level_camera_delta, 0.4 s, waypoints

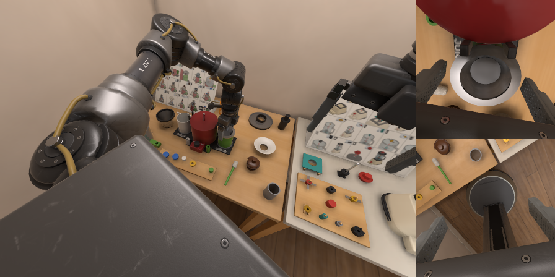R 239 202 152, 0 100 0, 73 0 -68, 110. L 91 562 494, 0 100 0, 57 0 82, 101. Base. Head 43 52. Camera 674, 0 78 62, 100 0 0

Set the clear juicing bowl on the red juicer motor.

R500500500 L495475504500500500501
